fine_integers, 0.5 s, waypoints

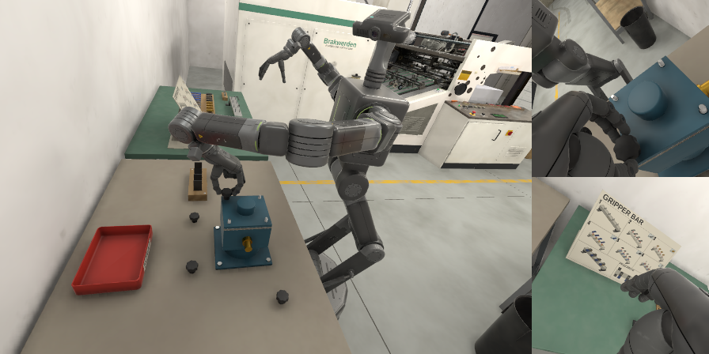R 333 -386 365, 0 0 -100, 100 0 0, 96, tips 15 -12 123, 21 106 124, 4 106 125, -13 107 122, -28 104 102. L 443 337 185, 0 -1 -100, 97 23 -1, 27, tips 15 -25 124, 24 -68 125, 7 -66 126, -10 -41 66, -22 -39 59. Base. Camera 373 945 641, -5 -84 -54, -99 -2 13
33303,-38626,36471,-22203,-22200,25,9600,1496,-1205,12306,2111,10565,12424,395,10632,12532,-1254,10668,12163,-2815,10435,10223,44298,33731,18547,19477,24650,-114,2725,1524,-2484,12440,2397,-6806,12487,652,-6612,12556,-1014,-4061,6568,-2164,-3887,5937,0,0,0

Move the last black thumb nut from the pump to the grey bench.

33271,-38643,36569,-22222,-22207,38,9600,1492,-1201,12307,2112,10562,12425,393,10631,12533,-1256,10666,12164,-2816,10434,10224,44093,33927,18547,17292,26279,100,1157,1549,-3005,12279,2315,-6175,12431,650,-6192,12409,-1018,-4068,6549,-2135,-3987,5811,49,62,2
